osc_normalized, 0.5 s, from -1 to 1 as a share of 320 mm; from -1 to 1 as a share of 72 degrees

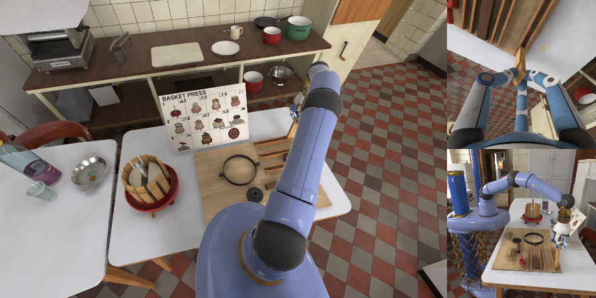R 576 -364 168, 1 0 -100, 100 0 1, 4, tips 0 -14 147, 6 5 145, -6 5 145. Base. Head -13 54. Camera 12 134 833, 57 -13 -81, -22 -97 0

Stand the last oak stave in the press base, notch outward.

[-0.061, 0.258, 0.158, -0.001, 0.003, 0.158, 1.00, 0.000, 0.000, 0.000, -0.009, 0.005, -0.004, 0.011, 0.004, -0.006, 0.000, 0.000, 0.000, 0.000, 0.000]
